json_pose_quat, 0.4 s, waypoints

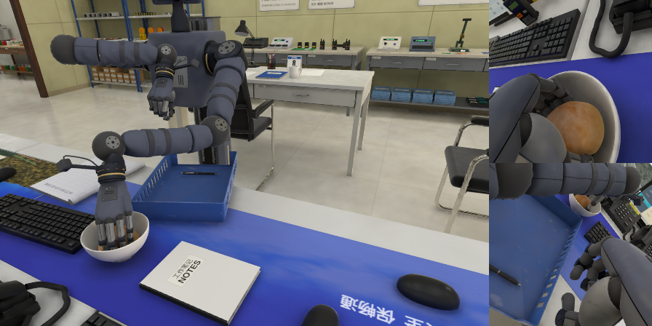R 305 103 192, 0 0 -100, 93 37 0, 9, tips 17 30 106, 18 64 107, 6 43 74, -10 40 66, -21 39 59. L 717 245 40, 0 0 -100, -77 -64 0, 70, tips 15 -4 124, 21 -89 125, 4 -90 125, -12 -85 122, -27 -86 109. Camera 1090 787 510, -80 -41 -44, -44 90 -3
{"right": {"position": [0.305, 0.103, 0.192], "rotation": [0.001, 0.560, 0.829, -0.001], "gripper": 0.009, "thumb": [0.017, 0.030, 0.106], "index": [0.018, 0.064, 0.107], "middle": [0.006, 0.043, 0.074], "ring": [-0.010, 0.040, 0.066], "little": [-0.021, 0.039, 0.059]}, "left": {"position": [0.717, 0.245, 0.040], "rotation": [0.001, -0.906, 0.423, 0.000], "gripper": 0.070, "thumb": [0.015, -0.004, 0.124], "index": [0.021, -0.089, 0.125], "middle": [0.004, -0.090, 0.125], "ring": [-0.012, -0.085, 0.122], "little": [-0.027, -0.086, 0.109]}}

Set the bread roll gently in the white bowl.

{"right": {"position": [0.305, 0.103, 0.193], "thumb": [0.017, 0.029, 0.106], "little": [-0.022, 0.040, 0.059]}, "left": {"position": [0.718, 0.245, 0.039], "rotation": [0.000, -0.906, 0.423, 0.000], "gripper": 0.090, "thumb": [0.015, 0.007, 0.124], "index": [0.021, -0.099, 0.126], "middle": [0.004, -0.101, 0.125], "ring": [-0.013, -0.100, 0.122], "little": [-0.028, -0.098, 0.106]}}
